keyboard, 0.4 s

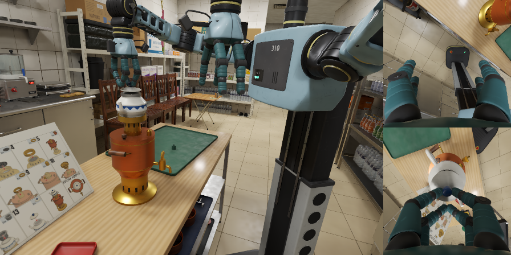R -213 82 702, 0 100 0, 74 0 -67, 12, tips 19 -14 130, 19 14 131, -19 5 130, -19 -5 130. L 62 46 461, 0 100 0, -24 0 97, 112, tips 19 66 131, 19 -66 131, -19 -66 131, -19 66 131. Base. Camera 510, 1 31 95, 100 -5 0

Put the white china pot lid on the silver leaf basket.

R> f6 x12
